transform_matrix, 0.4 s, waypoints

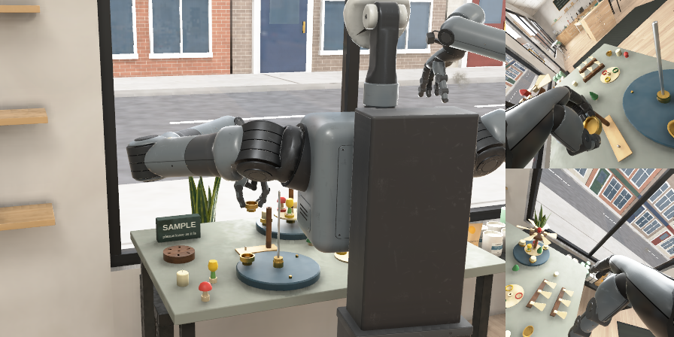R 492 -323 454, 0 0 -100, 100 0 0, 96, tips 17 -13 122, 29 106 123, 6 107 125, -18 107 121. L 594 151 149, 1 0 -100, -17 98 0, 31, tips 16 -23 123, 26 -70 124, 6 -71 124, -14 -43 56. Base. Camera -1096 447 670, 96 -17 -24, -17 -98 1
right matrix: 0.002 1.000 -0.001 0.492 1.000 -0.002 0.000 -0.323 0.000 -0.001 -1.000 0.454; gripper: 0.096; thumb: 0.017 -0.013 0.122; index: 0.029 0.106 0.123; middle: 0.006 0.107 0.125; ring: -0.018 0.107 0.121
left matrix: -0.985 -0.173 0.012 0.594 -0.173 0.985 0.001 0.151 -0.012 -0.001 -1.000 0.149; gripper: 0.031; thumb: 0.016 -0.023 0.123; index: 0.026 -0.070 0.124; middle: 0.006 -0.071 0.124; ring: -0.014 -0.043 0.056
base: 0.000 0.000 0.000

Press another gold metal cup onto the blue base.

right matrix: 0.002 1.000 0.001 0.492 1.000 -0.002 0.001 -0.323 0.001 0.001 -1.000 0.454
left matrix: -0.955 0.298 0.001 0.517 0.298 0.955 -0.003 0.088 -0.002 -0.003 -1.000 0.126; gripper: 0.016; thumb: 0.019 -0.045 0.117; index: 0.025 -0.059 0.122; middle: 0.006 -0.060 0.121; ring: -0.013 -0.042 0.057
